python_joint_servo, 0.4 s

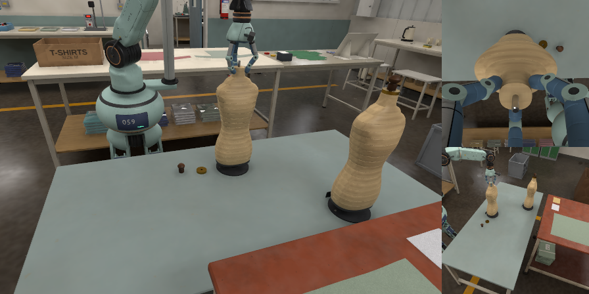R joints -44 27 68 -6 79 166, 417 384 415, 1 0 -100, -52 -86 -1, 39, tips 0 -27 147, 25 13 147, -23 13 146. Torso joints 275. Base. Camera 1302 21 635, -82 29 -49, 31 95 3
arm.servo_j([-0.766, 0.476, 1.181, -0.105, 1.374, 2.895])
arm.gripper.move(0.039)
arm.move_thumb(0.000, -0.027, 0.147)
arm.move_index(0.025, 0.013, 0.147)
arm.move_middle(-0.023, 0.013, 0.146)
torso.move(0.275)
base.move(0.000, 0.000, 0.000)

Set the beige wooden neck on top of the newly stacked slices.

arm.servo_j([-0.765, 0.476, 1.185, -0.105, 1.369, 2.894])
arm.gripper.move(0.073)
arm.move_thumb(0.000, -0.056, 0.153)
arm.move_index(0.044, 0.024, 0.152)
arm.move_middle(-0.047, 0.026, 0.152)
